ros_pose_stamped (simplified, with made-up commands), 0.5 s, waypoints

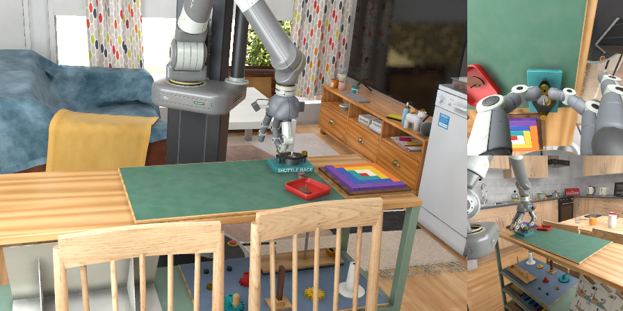R 310 438 917, 0 0 -100, -87 -50 0, 10, tips 0 -18 158, 30 105 171, 0 15 160, -30 106 170. Base. Camera 1933 750 1494, -90 -26 -35, -29 95 6
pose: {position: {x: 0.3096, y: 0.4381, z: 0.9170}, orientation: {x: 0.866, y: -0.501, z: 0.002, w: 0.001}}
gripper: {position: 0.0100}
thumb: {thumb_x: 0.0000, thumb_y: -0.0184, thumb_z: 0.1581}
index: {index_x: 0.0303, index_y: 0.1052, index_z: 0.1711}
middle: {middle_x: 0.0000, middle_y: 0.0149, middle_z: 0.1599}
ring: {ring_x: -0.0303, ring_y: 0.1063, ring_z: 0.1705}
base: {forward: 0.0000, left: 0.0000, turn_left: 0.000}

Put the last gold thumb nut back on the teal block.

pose: {position: {x: 0.3101, y: 0.4382, z: 0.9095}, orientation: {x: 0.863, y: -0.505, z: 0.001, w: 0.000}}
gripper: {position: 0.0000}
thumb: {thumb_x: 0.0000, thumb_y: -0.0154, thumb_z: 0.1561}
index: {index_x: 0.0303, index_y: 0.1050, index_z: 0.1713}
middle: {middle_x: 0.0000, middle_y: 0.0109, middle_z: 0.1578}
